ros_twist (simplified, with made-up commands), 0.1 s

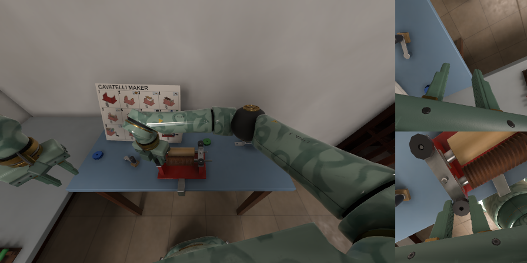R 434 88 124, 2 -1 -100, -47 -88 0, 24. L 387 352 196, 0 -1 -100, -62 79 -1, 36. Base. Camera 146 -13 590, 65 -13 -74, -19 -98 0

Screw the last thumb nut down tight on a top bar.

right_twist: {linear: {x: -0.001, y: 0.000, z: 0.004}, angular: {x: 0.01, y: -0.01, z: -2.10}}
right_gripper: {position: 0.001}
left_twist: {linear: {x: 0.000, y: 0.000, z: 0.000}, angular: {x: 0.00, y: 0.00, z: 0.00}}
left_gripper: {position: 0.036}
cmd_vel: {linear: {x: 0.000, y: 0.000}, angular: {z: 0.00}}
